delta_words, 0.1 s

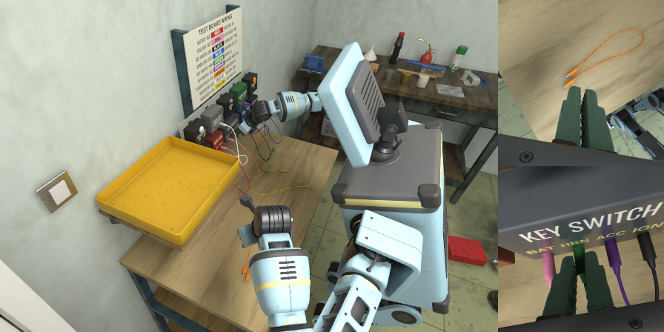R -59 808 1139, -57 78 27, 43 0 90, 11. L 17 704 485, -18 90 41, 92 0 39, 4. Base. Camera 981, 0 66 75, 100 -1 0

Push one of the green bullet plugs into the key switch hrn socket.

R left 14 away 8 tipleft 2 close 11 L left 2 down 1 away 1 tipaway 0 open 3
